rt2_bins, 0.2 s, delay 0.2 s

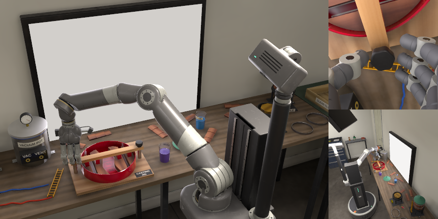R 490 -530 117, 0 0 -100, 32 95 0, 43, tips 0 -34 176, 30 32 178, 0 32 178, -30 32 178. Base. Camera 677 948 1226, -34 -79 -51, -92 40 1

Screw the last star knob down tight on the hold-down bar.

0 128 128 128 128 128 183 201 128 129 128 128 127 128 128 127 128 128 127 128 128 128 128
